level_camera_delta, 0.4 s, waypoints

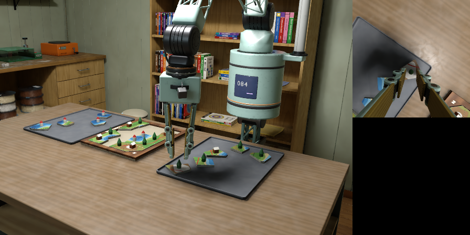R 17 423 1026, 0 100 0, -99 0 10, 32. Camera 1298, 1 29 96, 100 -2 0

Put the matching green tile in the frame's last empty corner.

R500534500500500500500
